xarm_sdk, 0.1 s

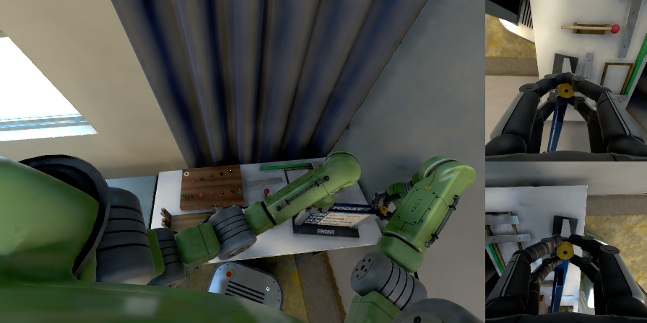R 467 -376 232, 0 0 -100, -91 -41 0, 9, tips 18 -13 147, 18 12 146, -18 12 147, -18 -12 147. L 408 -133 238, 0 0 -100, 91 41 0, 0, tips 20 3 146, 18 -4 145, -18 -3 145, -18 4 146. Base. Camera 100 19 898, 52 17 -84, 31 -95 0
right.set_servo_cartesian([467.2, -376.3, 232.5, 179.8, -0.1, -66.0])
right.set_gripper_position(58)
right.move_thumb(18.4, -12.5, 146.9)
right.move_index(18.4, 12.1, 146.4)
right.move_middle(-18.4, 12.0, 146.7)
right.move_ring(-18.4, -12.1, 146.8)
left.set_servo_cartesian([408.1, -133.5, 238.0, 179.8, 0.1, 113.9])
left.set_gripper_position(0)
left.move_thumb(19.6, 2.9, 145.6)
left.move_index(18.4, -3.9, 145.4)
left.move_middle(-18.4, -2.7, 145.3)
left.move_ring(-18.4, 3.6, 146.3)
base.move(0.0, 0.0, 0.0)

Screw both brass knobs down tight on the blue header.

right.set_servo_cartesian([467.2, -376.1, 232.7, 179.9, -0.1, -66.0])
right.move_thumb(18.4, -11.9, 147.0)
right.move_index(18.4, 12.3, 146.4)
right.move_middle(-18.4, 12.4, 146.8)
right.move_ring(-18.4, -12.4, 146.9)
left.set_servo_cartesian([407.8, -133.0, 238.0, 179.8, 0.0, 113.9])
left.set_gripper_position(1)
left.move_thumb(18.6, -17.0, 133.7)
left.move_index(18.4, 25.0, 126.5)
left.move_middle(-18.4, 26.2, 126.5)
left.move_ring(-18.4, -27.4, 125.3)
